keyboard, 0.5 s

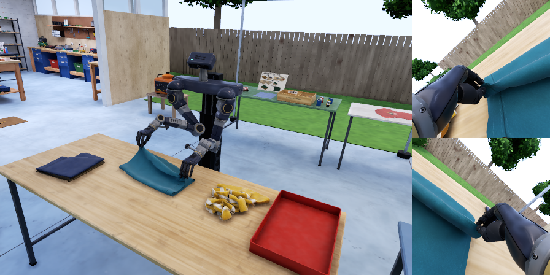R -399 726 1622, -24 88 -41, -45 -48 -75, 0, tips 17 48 121, 21 60 127, 3 54 125, -12 48 122, -27 50 109. L -95 766 1310, -24 88 -41, 45 48 76, 0, tips 19 -49 120, 22 -62 127, 3 -50 123, -12 -49 122, -28 -51 109. Base. Camera 1627, 2 37 93, 100 -4 0

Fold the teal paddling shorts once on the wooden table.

R> d18 f43 w29 k1 j1 L> d7 f17 w12 k1 j1
